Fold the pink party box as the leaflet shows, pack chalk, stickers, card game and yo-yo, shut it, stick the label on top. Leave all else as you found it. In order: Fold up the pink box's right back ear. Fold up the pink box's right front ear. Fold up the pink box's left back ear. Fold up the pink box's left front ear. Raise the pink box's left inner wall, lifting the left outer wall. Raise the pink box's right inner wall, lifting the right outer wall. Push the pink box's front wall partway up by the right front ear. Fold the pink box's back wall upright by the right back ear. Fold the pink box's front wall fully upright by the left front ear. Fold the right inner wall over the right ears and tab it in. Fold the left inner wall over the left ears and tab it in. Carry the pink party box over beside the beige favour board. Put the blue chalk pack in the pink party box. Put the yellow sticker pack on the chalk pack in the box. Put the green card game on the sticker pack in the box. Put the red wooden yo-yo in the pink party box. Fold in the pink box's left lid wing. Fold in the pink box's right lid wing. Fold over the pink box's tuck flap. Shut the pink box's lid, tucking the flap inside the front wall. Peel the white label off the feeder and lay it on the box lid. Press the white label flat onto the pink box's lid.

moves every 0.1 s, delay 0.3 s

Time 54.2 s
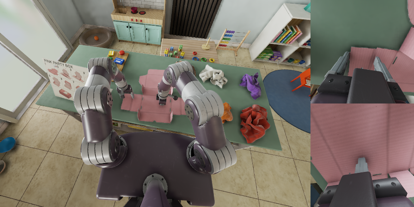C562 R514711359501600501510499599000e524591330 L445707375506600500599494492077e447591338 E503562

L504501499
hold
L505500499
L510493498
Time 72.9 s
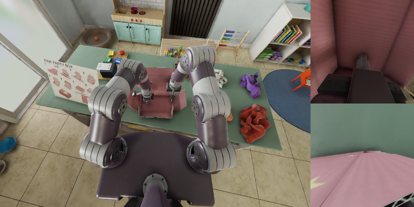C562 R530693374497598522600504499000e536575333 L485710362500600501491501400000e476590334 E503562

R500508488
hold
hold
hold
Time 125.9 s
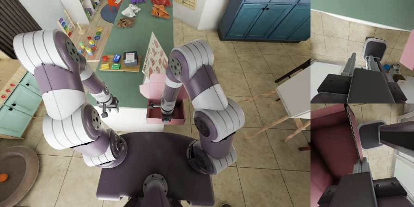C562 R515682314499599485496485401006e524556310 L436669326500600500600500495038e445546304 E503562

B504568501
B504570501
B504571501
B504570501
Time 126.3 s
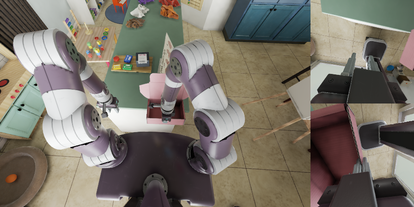C562 R516682314499599485496485401006e526556310 L436669326500600500600500495038e447546304 E503562

B504570501
B504568501
B503566501
B503562501
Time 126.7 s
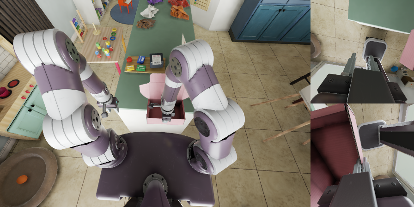C562 R516682314499599485496485401006e526556310 L437669326500600500600500495038e447546304 E503562

B503559500
B503554500
B503549501
B503543501
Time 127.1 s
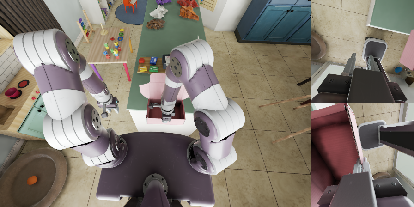C562 R516682314499599485496485401006e526556310 L437669326500600500600500495038e447546304 E503562

B502536500
B501529500
B501523501
B501515501
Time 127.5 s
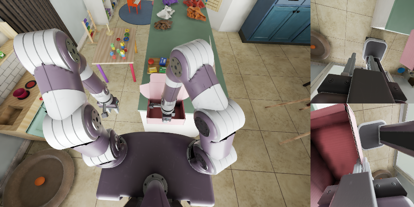C562 R516682313499599485496485401006e525556310 L437669326500600500600500495038e446546304 E503562

B501508500
B500503498
B500504493
B500509486
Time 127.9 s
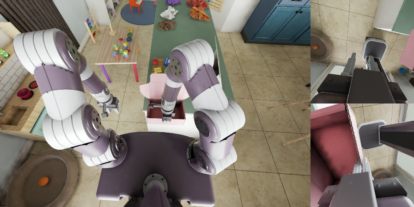C562 R516682314499599485496485401006e524556310 L437669326500600500600500495038e445546304 E503562

B500515479
B500519472
B500523466
B500528460
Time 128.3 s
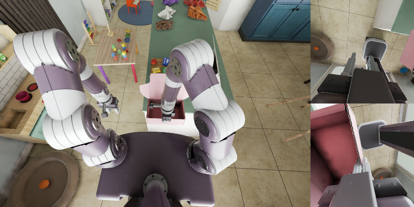C562 R515682314499599485496485401006e521556311 L436669326499600500600501495038e442546304 E503562

B500532453
B501536447
B501539442
B501542438
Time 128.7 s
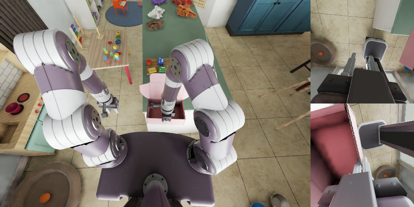C562 R515682314499599485496485401006e522556311 L436669326500600500600500495038e443546303 E503562

B502546433
B502549428
B502551426
B502553422
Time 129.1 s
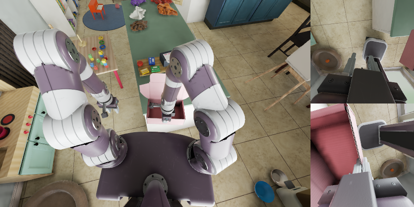C562 R515682314499599485496485401006e523556311 L436669326500600500600500495038e444546303 E503562

B503554420
B503555418
B503557416
B503557416
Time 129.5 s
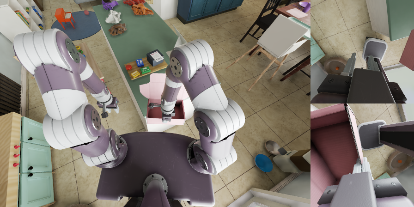C562 R516682314499599485496485401006e523556311 L437669326500600500600500495038e444546303 E503562

B503557416
B503558415
B503557417
B503555419
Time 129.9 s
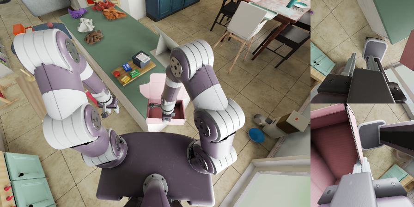C562 R516682314499599485496485401006e523556311 L437669326500600500600500495038e445546303 E503562

B502554420
B502552423
B502551426
B502548430
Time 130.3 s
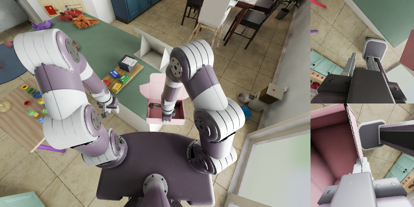C562 R516682314499599485496485401006e524556311 L437669326500600500600500495038e445546303 E503562

B502545434
B502541438
B501538444
B500534450
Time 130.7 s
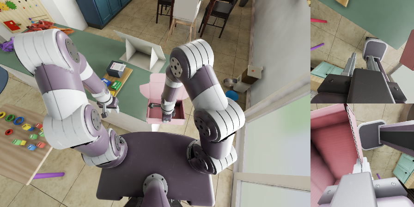C562 R516682314499599485496485401006e524556311 L437669326500600500600500495038e445546303 E503562

B500531455
B501526461
B500522468
B500517474
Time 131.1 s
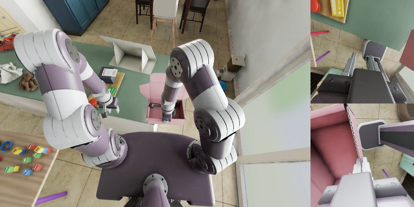C562 R516682314499599485496485401006e523556311 L437669326500600500600500495038e444546303 E503562

B500513481
B500508488
B500504495
B502508499
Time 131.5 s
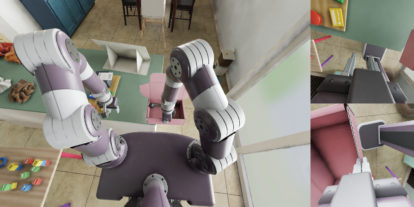C562 R516682314499599485496485401006e523556310 L437669326500600500600500495038e444546303 E503562

B506519501
B511534501
B514545500
B517553500
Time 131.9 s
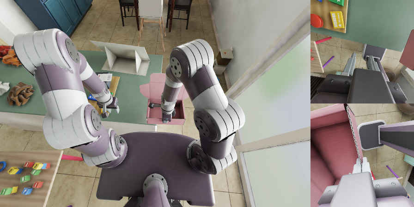C562 R515682314498599485496485401006e521556311 L436669326499600500600501495038e442546304 E503562

B517555501
B516551501
B514543500
B510531500
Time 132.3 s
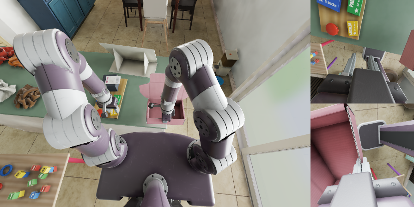C562 R516682314499599485496485401006e525556309 L436669326500600500600500495038e446546303 E503562

B505517500
hold
hold
hold
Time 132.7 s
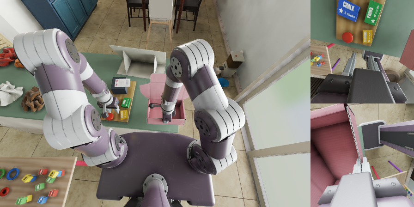C562 R517682313499599485496485401006e525556309 L438670325500600500600500495038e446546303 E503562

hold
hold
hold
hold
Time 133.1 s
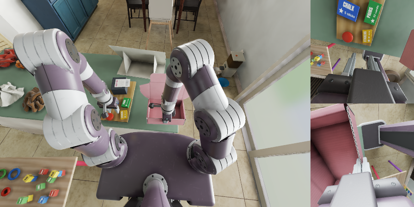C562 R515682314499599485496485401006e521556311 L436669326500600500600500495038e442546304 E503562

hold
R492506524504500500500
R483512549507500500500
R481516553508500500500
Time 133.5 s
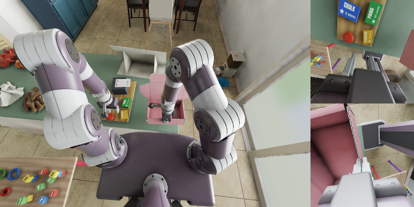C562 R516682313499599485496485401006e522556310 L437669326500600500600500495038e443546304 E503562

R484518544509501500500
R489520531508501500500
R494521518507500500500 L501499499500498500500
R497523508 L498501503500491500500
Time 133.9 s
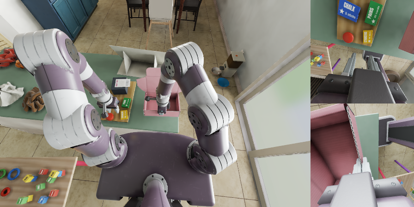C562 R509688331499600493496493400006e520562316 L437669326500600500600500495038e443546304 E503562

R499525502 L495503509500482500500
R501520500 L491507518500475500500
R501512500 L487510526500470500509
R501505500 L483513532500466501500
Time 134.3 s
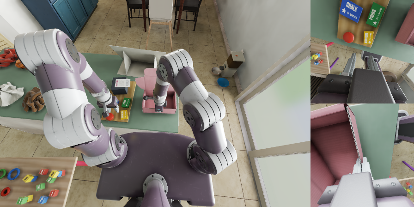C562 R506698339500600499495499400006e516572321 L436670327500600500600500504038e443546305 E503562

R501501499500500500514 L481514535501464501507
L481515537501464501500
R501498499500500500520 L481514537501464501507
R500487499 L482513533501465501500
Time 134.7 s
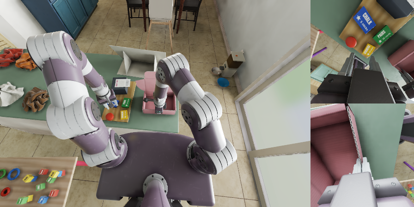C562 R507702339500600500495500400012e515577323 L429675339500600499587501549053e439552312 E503562

R500474499 L485511529501468500506
R501462499 L489508521501472500500
R503458498500498500500 L493504513501478501509
R509467499498489500500 L497501506501487501500
